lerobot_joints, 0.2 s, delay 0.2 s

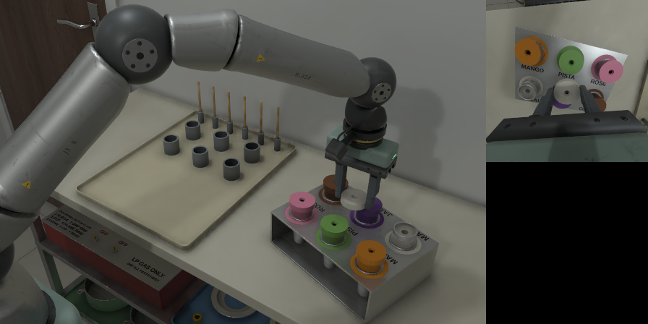R joints 31 40 -7 73 5 67 -40, 543 -362 153, 0 0 -100, -1 100 0, 47. Torso joints 507. Base. Camera -154 -628 735, 66 49 -57, 58 -81 -2
{"j1.pos": 31.4, "j2.pos": 40.4, "j3.pos": -7.4, "j4.pos": 72.9, "j5.pos": 5.2, "j6.pos": 67.0, "j7.pos": -39.7, "grip.pos": 43, "t1.pos": 507.4, "forward.pos": 0.0, "left.pos": 0.0, "turn_left.pos": 0.0}

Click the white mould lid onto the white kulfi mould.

{"j1.pos": 37.8, "j2.pos": 51.9, "j3.pos": -7.2, "j4.pos": 52.3, "j5.pos": 5.9, "j6.pos": 75.8, "j7.pos": -44.3, "grip.pos": 34, "t1.pos": 507.4, "forward.pos": 0.0, "left.pos": 0.1, "turn_left.pos": 0.0}
